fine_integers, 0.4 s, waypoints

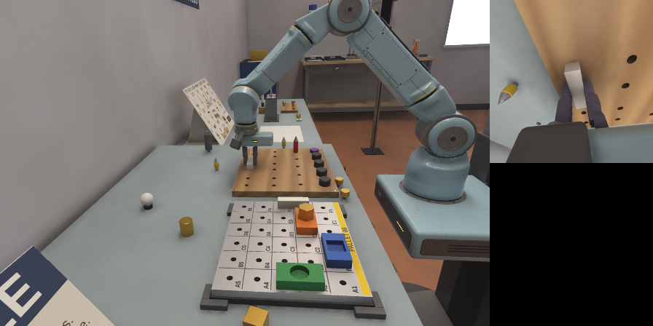R 593 -11 19, 0 0 -100, -100 -1 0, 17. Base. Camera 489 820 359, 13 -92 -38, -99 -12 -5
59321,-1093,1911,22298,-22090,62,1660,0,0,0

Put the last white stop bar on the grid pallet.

59241,-784,3912,22399,-22088,75,0,-2,-11,0
